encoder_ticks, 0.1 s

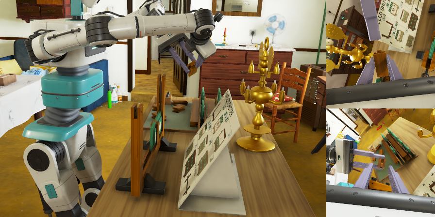R joints 107 26 -103 53 -19 83 -26, 551 -41 359, -20 81 -55, 69 -28 -67, 47. L joints 121 31 -104 115 -108 60 28, 535 21 316, 66 -28 -69, -72 -48 -50, 35. Torso joints 386. Base. Camera 725 -1309 546, -21 93 -29, 97 23 3
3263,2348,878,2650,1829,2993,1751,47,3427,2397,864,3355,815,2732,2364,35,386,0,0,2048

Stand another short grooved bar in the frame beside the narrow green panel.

3267,2346,859,2664,1847,2971,1744,47,3426,2387,867,3354,795,2736,2394,25,388,0,0,2048
